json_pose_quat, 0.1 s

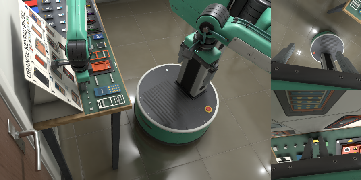R 658 -47 18, 0 -1 -100, -31 -95 1, 14. L 398 270 251, 0 0 -100, 0 -100 0, 110. Base. Camera 928 568 893, -40 -43 -81, -79 61 7
{"right": {"position": [0.658, -0.047, 0.018], "rotation": [0.003, 0.988, -0.155, -0.001], "gripper": 0.014}, "left": {"position": [0.398, 0.270, 0.251], "rotation": [0.001, 1.000, 0.000, -0.001], "gripper": 0.110}, "base": [0.000, 0.000, 0.000]}

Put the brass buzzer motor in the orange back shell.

{"right": {"position": [0.658, -0.047, 0.029], "rotation": [0.002, 0.988, -0.155, -0.001], "gripper": 0.013}, "left": {"position": [0.398, 0.269, 0.252]}}
